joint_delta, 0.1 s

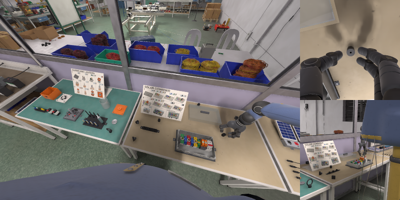R joints 86 66 -122 101 -56 -8 -132, 618 -543 57, 0 0 -100, -26 -97 0, 38, tips 0 -31 176, 15 30 178, -15 29 178. Torso joints 844. Base. Camera 130 9 906, 62 16 -77, 24 -97 -1

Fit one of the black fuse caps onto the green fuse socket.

R481493500488520495495498t500502499i500499500m500499500 B500500500
